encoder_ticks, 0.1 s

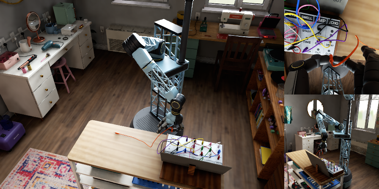R joints -27 60 50 106 113 -51 -20, 359 566 170, 5 -3 -100, 70 -71 6, 5, tips 0 -17 157, 30 97 175, 0 12 159, -30 96 176. Torso joints 618. Base. Camera 1189 1318 1410, -46 -62 -63, -80 60 0
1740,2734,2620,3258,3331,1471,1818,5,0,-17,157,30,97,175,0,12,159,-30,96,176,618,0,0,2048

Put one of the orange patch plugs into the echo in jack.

1736,2761,2621,3186,3345,1444,1767,0,0,3,145,30,95,176,0,-18,138,-30,95,176,618,0,0,2048
